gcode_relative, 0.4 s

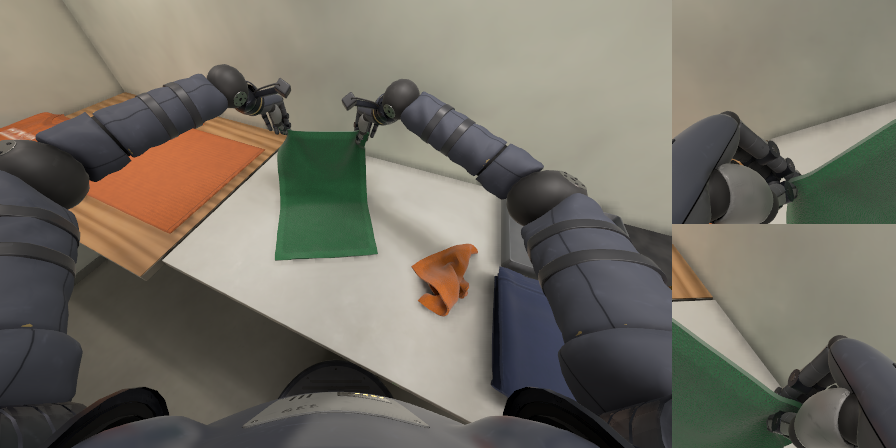R 743 -65 199, 18 20 -96, 97 14 21, 0, tips 14 40 125, 22 51 126, 5 51 127, -12 47 122, -28 49 110. L 741 147 224, 18 -19 -97, -97 11 -20, 0, tips 15 -47 123, 22 -56 127, 5 -48 122, -12 -47 121, -28 -49 109. Base. Head 0 52. Camera 127 0 565, 62 0 -78, 0 -100 0

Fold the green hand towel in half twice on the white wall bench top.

T1 G91 G1 X0.5 Y0.3 Z0.3
T2 G91 G1 X-0.2 Y0.0 Z-0.3
